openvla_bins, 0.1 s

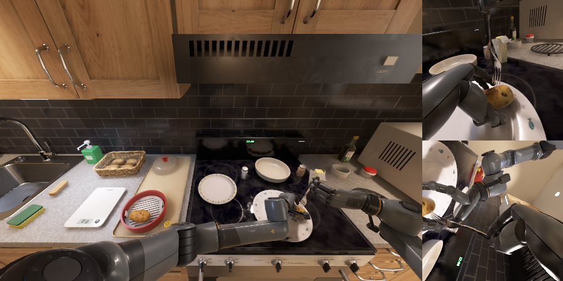R 418 186 568, -29 -28 91, -95 -1 -31, 0, tips 12 43 122, 24 56 125, 6 55 124, -13 54 122. L 390 326 655, 52 75 40, -38 62 -69, 64, tips 17 -6 124, 27 -87 125, 6 -88 124, -16 -87 121. Base. Camera 641, 0 -87 -50

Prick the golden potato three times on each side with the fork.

128 128 128 128 128 128 0 128 128 128 128 128 128 128 128 128 128 128 128 128 129 129 128 128 128 170 128 128 128 128 128 128 128 128 128 128 128 128 128 128 128
